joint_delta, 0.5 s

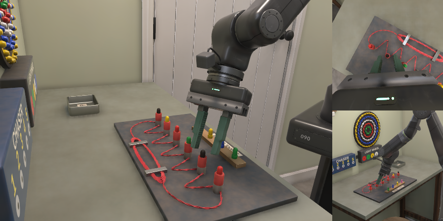R joints 11 39 91 20 28 142, 594 -127 70, 41 9 -91, 20 -98 0, 32. Torso joints 434. Base. Camera 983 146 318, -66 -66 -36, -71 70 3

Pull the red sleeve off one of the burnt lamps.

R496534489516475485500
